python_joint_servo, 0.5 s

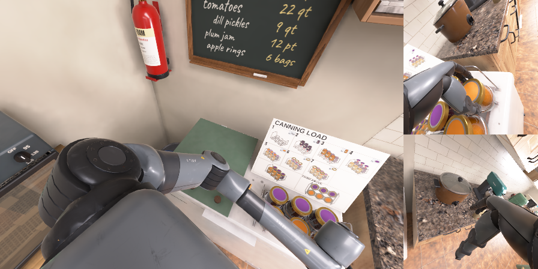R joints 75 134 -76 115 -90 57 -140, 430 -500 443, 2 -1 -100, 82 -57 2, 96, tips 17 -13 122, 29 106 123, 6 107 125, -18 107 121. L joints 49 2 -84 81 13 -64 68, 440 -235 103, 0 1 -100, -83 55 0, 64, tips 16 -7 124, 27 -87 125, 6 -88 124, -14 -43 56. Torso joints 838. Base. Camera 110 50 740, 50 43 -75, 65 -76 0
right.servo_j([1.309, 2.343, -1.327, 2.004, -1.573, 0.995, -2.438])
right.gripper.move(0.096)
right.move_thumb(0.017, -0.013, 0.122)
right.move_index(0.029, 0.106, 0.123)
right.move_middle(0.006, 0.107, 0.125)
right.move_ring(-0.018, 0.107, 0.121)
left.servo_j([0.853, 0.039, -1.474, 1.410, 0.226, -1.109, 1.186])
left.gripper.move(0.064)
left.move_thumb(0.016, -0.007, 0.124)
left.move_index(0.027, -0.087, 0.125)
left.move_middle(0.006, -0.088, 0.124)
left.move_ring(-0.014, -0.043, 0.056)
torso.move(0.838)
base.move(0.000, 0.000, 0.000)

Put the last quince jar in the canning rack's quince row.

left.servo_j([0.850, 0.041, -1.476, 1.409, 0.223, -1.106, 1.187])
left.gripper.move(0.074)
left.move_thumb(0.016, 0.000, 0.123)
left.move_index(0.028, -0.093, 0.125)
left.move_middle(0.006, -0.095, 0.124)
left.move_ring(-0.014, -0.042, 0.058)
